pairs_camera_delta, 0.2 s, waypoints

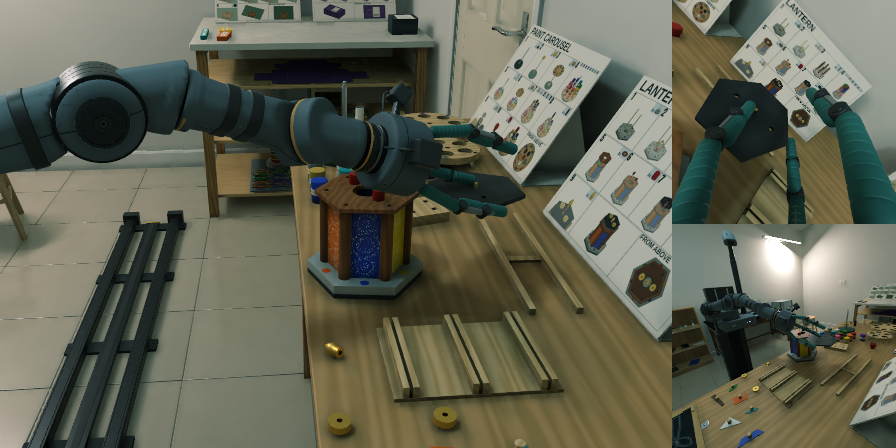R 219 -63 947, 86 16 48, 38 -82 -41, 85. Base. Camera 1360, 0 -90 -43

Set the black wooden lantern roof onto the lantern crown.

position x=-45 y=-29 z=-4 rotation rx=+0.5 ry=-5.0 rz=-2.4 grip=-6 | base forward=+0 left=+0 turn_left=+0.0
